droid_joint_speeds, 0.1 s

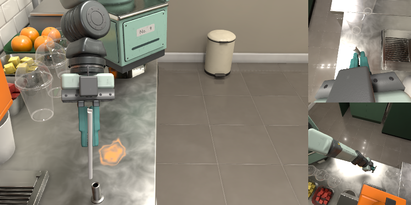R joints -31 50 21 107 -144 16 121, 407 417 146, 39 47 -79, 84 -52 11, 8. Camera 636 826 534, -58 -60 -56, -72 70 0

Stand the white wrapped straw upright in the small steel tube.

[-0.03, 0.07, -0.04, -0.08, 0.11, -0.09, 0.02, 0.91]
